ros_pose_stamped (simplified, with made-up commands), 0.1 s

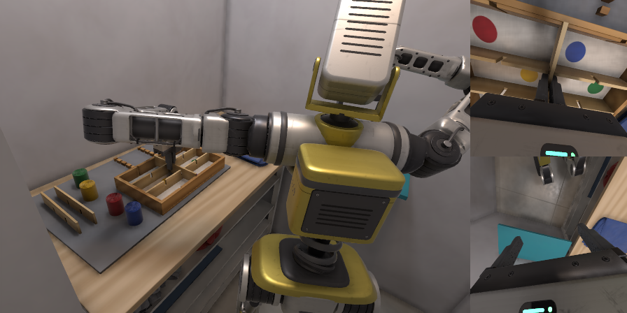R 308 -147 302, 0 0 -100, 0 100 0, 110. L 283 472 57, 0 -1 -100, 90 -44 0, 5. Base. Camera -481 190 582, 86 5 -51, 10 -99 7
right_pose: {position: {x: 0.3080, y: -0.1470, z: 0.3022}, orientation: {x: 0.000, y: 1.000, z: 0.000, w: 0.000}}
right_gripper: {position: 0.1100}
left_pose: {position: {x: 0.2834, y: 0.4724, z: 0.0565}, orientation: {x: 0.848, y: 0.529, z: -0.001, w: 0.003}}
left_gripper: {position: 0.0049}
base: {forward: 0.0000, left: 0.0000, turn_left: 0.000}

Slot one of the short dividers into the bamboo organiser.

right_pose: {position: {x: 0.3080, y: -0.1471, z: 0.3021}, orientation: {x: 0.000, y: 1.000, z: 0.000, w: 0.000}}
left_pose: {position: {x: 0.2834, y: 0.4724, z: 0.0465}, orientation: {x: 0.848, y: 0.530, z: -0.001, w: 0.004}}
left_gripper: {position: 0.0179}
